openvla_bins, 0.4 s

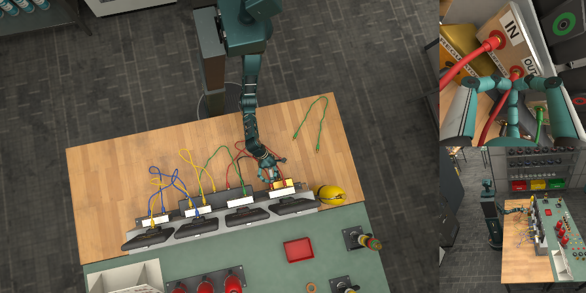R 271 193 1311, 20 96 19, -81 27 -52, 6, tips 0 -11 138, 9 5 137, -10 6 139. Base. Camera 1482, 0 -14 -99

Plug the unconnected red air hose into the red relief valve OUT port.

128 128 128 128 128 128 8 128 141 115 111 118 109 145 118 108 128 128 128
